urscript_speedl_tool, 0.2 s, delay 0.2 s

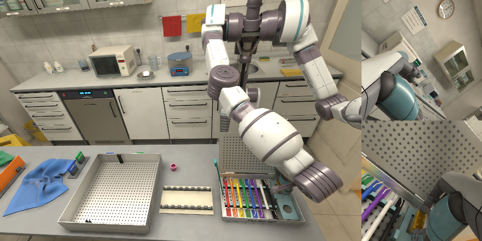R 353 654 406, 15 99 6, 9 -7 99, 23, tips 22 29 153, 22 88 155, 9 56 79. L 429 293 293, -100 -1 -1, -1 12 99, 119, tips 21 14 152, 30 -130 154, 6 -130 154. Base. Camera 703, -5 60 80, 100 8 0

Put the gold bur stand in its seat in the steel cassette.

speedl(in_tool([0.006, -0.004, 0.016, -0.03, -0.02, 0.00]), a=5) # right
rq_move(239) # right
set_thumb([0.000, 0.000, 0.000]) # right
set_index([0.000, 0.000, 0.000]) # right
set_middle([0.000, 0.000, 0.000]) # right
speedl(in_tool([0.000, 0.000, 0.000, 0.00, 0.00, 0.00]), a=5) # left
rq_move(0) # left
set_thumb([0.000, 0.000, 0.000]) # left
set_index([0.000, 0.000, 0.000]) # left
set_middle([0.000, 0.000, 0.000]) # left
set_base([0.000, 0.000, 0.00])
